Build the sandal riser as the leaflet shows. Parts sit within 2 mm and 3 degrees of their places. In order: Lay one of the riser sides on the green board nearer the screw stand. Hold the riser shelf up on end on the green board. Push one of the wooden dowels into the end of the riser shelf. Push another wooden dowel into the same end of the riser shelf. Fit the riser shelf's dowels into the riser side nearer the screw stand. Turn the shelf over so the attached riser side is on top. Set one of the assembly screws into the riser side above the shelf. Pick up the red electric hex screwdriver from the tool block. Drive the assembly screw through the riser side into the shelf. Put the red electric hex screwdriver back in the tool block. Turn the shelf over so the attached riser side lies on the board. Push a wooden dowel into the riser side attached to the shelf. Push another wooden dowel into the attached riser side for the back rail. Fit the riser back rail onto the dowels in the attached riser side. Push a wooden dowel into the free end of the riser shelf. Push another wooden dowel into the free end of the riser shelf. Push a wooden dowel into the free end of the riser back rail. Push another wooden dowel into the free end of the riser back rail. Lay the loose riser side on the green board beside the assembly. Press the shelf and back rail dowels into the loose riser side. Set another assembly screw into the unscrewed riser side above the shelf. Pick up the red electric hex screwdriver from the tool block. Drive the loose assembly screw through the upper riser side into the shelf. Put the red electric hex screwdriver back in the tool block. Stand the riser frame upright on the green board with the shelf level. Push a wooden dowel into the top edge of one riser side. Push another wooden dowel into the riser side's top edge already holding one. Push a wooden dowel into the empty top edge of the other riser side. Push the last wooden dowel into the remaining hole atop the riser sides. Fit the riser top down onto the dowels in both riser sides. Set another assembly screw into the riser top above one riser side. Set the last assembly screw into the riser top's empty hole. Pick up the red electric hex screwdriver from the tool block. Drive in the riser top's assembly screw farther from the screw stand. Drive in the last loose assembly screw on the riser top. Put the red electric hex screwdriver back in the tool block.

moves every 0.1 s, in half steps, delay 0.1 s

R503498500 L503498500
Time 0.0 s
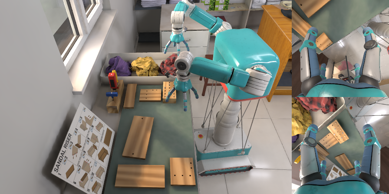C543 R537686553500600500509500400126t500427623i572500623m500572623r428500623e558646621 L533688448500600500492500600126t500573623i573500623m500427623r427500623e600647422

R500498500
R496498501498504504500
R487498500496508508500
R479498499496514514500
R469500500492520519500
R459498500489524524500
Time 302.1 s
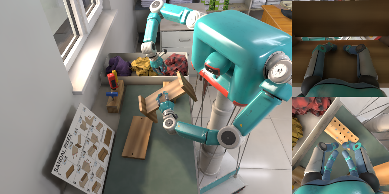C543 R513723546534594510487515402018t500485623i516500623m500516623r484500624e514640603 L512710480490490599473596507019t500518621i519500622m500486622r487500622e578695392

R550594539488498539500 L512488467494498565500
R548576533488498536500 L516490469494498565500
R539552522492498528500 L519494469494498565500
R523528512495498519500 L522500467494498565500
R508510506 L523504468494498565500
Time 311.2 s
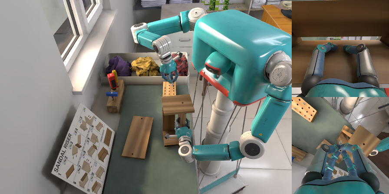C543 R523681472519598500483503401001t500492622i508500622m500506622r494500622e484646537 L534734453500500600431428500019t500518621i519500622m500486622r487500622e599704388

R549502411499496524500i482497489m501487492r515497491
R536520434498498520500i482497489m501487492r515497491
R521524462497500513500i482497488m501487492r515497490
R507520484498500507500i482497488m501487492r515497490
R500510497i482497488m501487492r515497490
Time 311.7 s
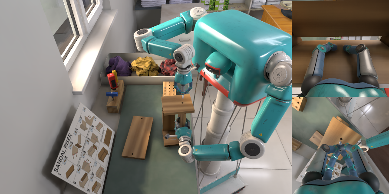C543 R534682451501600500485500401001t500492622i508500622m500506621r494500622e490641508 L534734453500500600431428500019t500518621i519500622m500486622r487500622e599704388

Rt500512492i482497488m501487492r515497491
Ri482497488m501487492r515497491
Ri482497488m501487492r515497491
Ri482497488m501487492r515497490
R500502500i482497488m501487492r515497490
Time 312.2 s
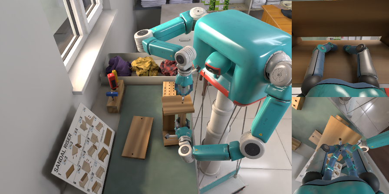C543 R534684451500600500485500401001t500492622i508500622m500507621r494500622e490641508 L534734453500500600431428500019t500518621i519500622m500486622r487500622e599704388

R498506501i482497488m501487492r515497490
R500510503502498499500i482497489m501487493r515497491
R500514503i482497489m502487493r515497491
R500518500t500513492i482497488m502487492r515496491
R498522501i482497488m502487492r515496491
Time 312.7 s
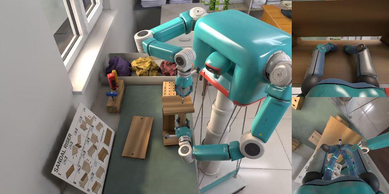C543 R534686451500600500486500401001t500492621i508500622m500507622r494500622e490643508 L534734453500500600431428500019t500518621i519500622m500486622r487500622e599704388

R498522501i482497488m502487492r515496491
R500520500i482497488m502487492r515496491
R501516502i482496488m502487492r515496491
R500510503i482496488m502487492r515496491
R500504503i482496488m502487492r515496491
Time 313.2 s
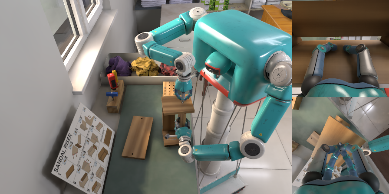C543 R534692451500600500486500401001t500492622i508500622m500507622r494500622e491646509 L534734453500500600431428500019t500518621i519500622m500486622r487500622e599704388

Ri482496488m502487492r515496491
Ri482496488m502487492r515496491
R500498500i482496488m502487492r515496491
Ri482496488m502487492r515496491
R500500500i482496488m502487492r515496491
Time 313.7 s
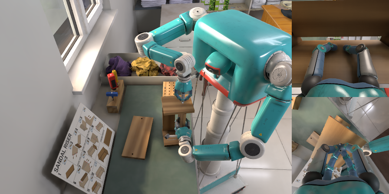C543 R534693451500600500486500401001t500492622i508500622m500507622r494500622e491646509 L534734453500500600431428500019t500518621i519500622m500486622r487500622e599704388

Ri482496488m502487492r515496491
R501502502i482496488m502487492r515496491
R500502503i482496488m502487492r515496491
Ri482496488m502487492r515496491 Lt500471479i459499464r539500459
Ri482496488m502487492r515496491
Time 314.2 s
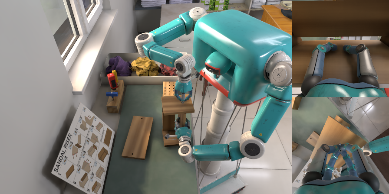C543 R534693451500600500486500401001t500492622i508500622m500507622r494500622e491647509 L534734453500500600431428500019t500518621i519500622m500486622r487500622e599704388

Ri482496488m502487492r515496491
Ri482496488m502487492r515496491
Rt500509494i486498491m501490494r511497493
Rt500503498i495499497m500497498r504499498
Rt500499500i501500500m500501500r499500500
Rt500498500i502500500m500502500r498500500
Rt500497500i503500500m500503500r497500500
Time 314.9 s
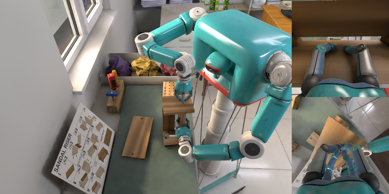C543 R534693451500600500486500401003t500491622i509500622m500508622r493500622e491647509 L534734453500500600431428500019t500518621i519500622m500486622r487500622e599704388

R500500500t500496500i504500500m500504500r496500500
Rt500487501i513500501m500515501r485500501
Rt500479501i521500501m500522501r478500501
Rt500475501i525500501m500527501r473500501
Ri520500500
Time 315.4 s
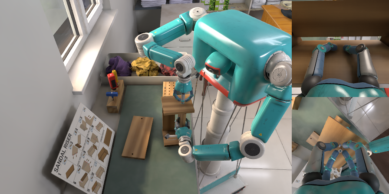C543 R534693451500600500486500401027t500479623i520500623m500519623r481500623e491647509 L534734453500500600431428500019t500518621i519500622m500486622r487500622e599704388

Ri512500500r487500500
hold
hold
hold
hold
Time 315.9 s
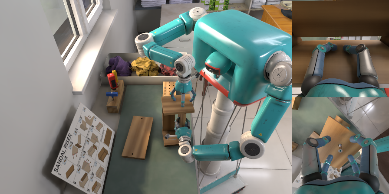C543 R534693451500600500486500401065t500461623i539500623m500539623r461500623e491647509 L534734453500500600431428500019t500518621i519500622m500486622r487500622e599704388

hold
hold
R498492501
R498482501
R491464508498498501500
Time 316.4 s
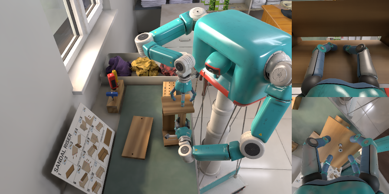C543 R534692451500600500486500401065t500461623i539500623m500539623r460500623e491647509 L534734453500500600431428500019t500518621i519500622m500486622r487500622e599704388

R478446518498494501500
R456436538497488503500
R433436557494482502500
R415450572494480502500
R407464582495480504500
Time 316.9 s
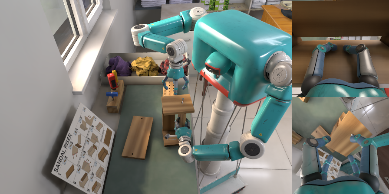C543 R523678460498600496497496400065t500461623i539500623m500539623r460500623e486639519 L534734453500500600431428500019t500518621i519500622m500486622r487500622e599704388

R402478585495480504500
R399490588495482504500
R399502588497482503500
R399508588497484503500
R399514585495484504500
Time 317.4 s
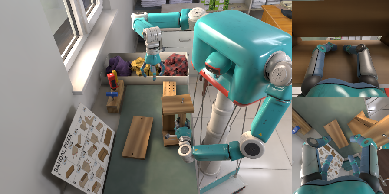C543 R496675483497600492514492401065t500461623i539500623m500539623r460500623e484636555 L534734453500500600431428500019t500518621i519500622m500486622r487500622e599704388

R399520585495486504500
R402528585495486504500
R402532585495486504500
R403536584494488505500
R405542583494488505500
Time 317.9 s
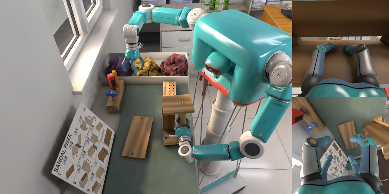C543 R469682506495599486526488404065t500461623i539500623m500539623r460500623e494636580 L534734453500500600431428500019t500518621i519500622m500486622r487500622e599704388

R406548584497488505500
R407552582497488505500
R410556579494488505500
R414562578494488505500
R420564573494488505500
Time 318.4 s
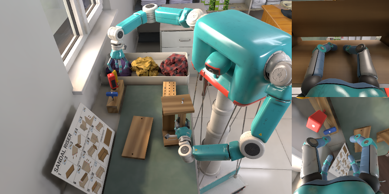C543 R444696528493598480537484408065t500461623i539500623m500539623r460500623e500639589 L534734453500500600431428500019t500518621i519500622m500486622r487500622e599704388

R429562565494488505500
R447550549497492505500
R467534532498496504500
R483514517
hold
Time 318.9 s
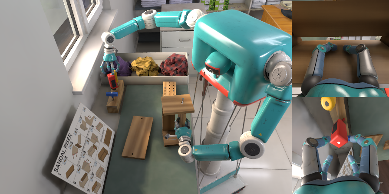C543 R429710541492597475544481412065t500461623i539500623m500539623r460500623e499647586 L534734453500500600431428500019t500518621i519500622m500486622r487500622e599704388

R500498500
hold
hold
hold
hold
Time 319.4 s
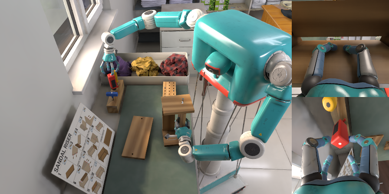C543 R429710541491597476544482412065t500461623i539500623m500539623r460500623e498648586 L534734453500500600431428500019t500518621i519500622m500486622r487500622e599704388

hold
hold
hold
R500504500500498500500e495496497
R499514498
R497526497
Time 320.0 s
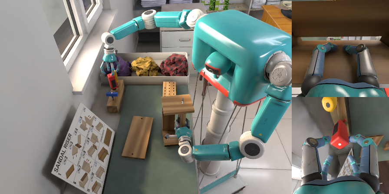C543 R429711541492597476545482412065t500461623i539500623m500539623r460500623e498647585 L534734453500500600431428500019t500518621i519500622m500486622r487500622e599704388

R499538496
R499548498500498500500
R499554498 Li459499465r539499458
R500556500
R500552500
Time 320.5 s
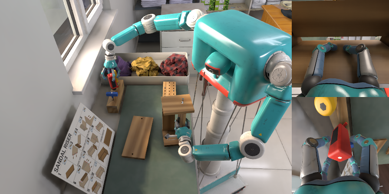C543 R429723540492597476546482413065t500461623i539500623m500539623r460500623e498653582 L534734453500500600431428500019t500518621i519500622m500486622r487500622e599704388

R500540500
R500526500
R501512502
hold
hold
